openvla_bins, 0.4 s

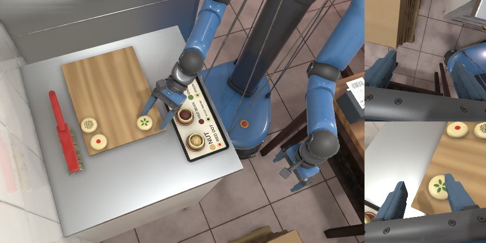R -92 -9 1095, -54 78 33, -78 -60 16, 65. L 331 164 1059, -15 48 87, -42 -82 38, 94. Base. Camera 1986, 10 -37 -92

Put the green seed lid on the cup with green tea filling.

109 121 130 128 128 127 175 128 128 128 128 128 128 255 128 128 128
